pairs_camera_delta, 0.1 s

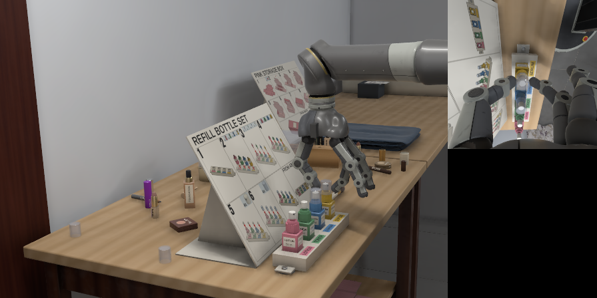R 234 79 1472, 8 97 21, 88 3 -47, 24, tips 0 -24 174, 30 95 176, 0 24 178, -30 95 176. Base. Camera 543, -3 -97 -24

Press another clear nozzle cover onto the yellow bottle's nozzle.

position x=+0 y=+0 z=+0 grip=+15 thumb thumb_x=+0 thumb_y=-10 thumb_z=+1 index index_x=+0 index_y=+18 index_z=-10 middle middle_x=+0 middle_y=+6 middle_z=+0 ring ring_x=+0 ring_y=+18 ring_z=-10 | base forward=+0 left=+0 turn_left=+0.0
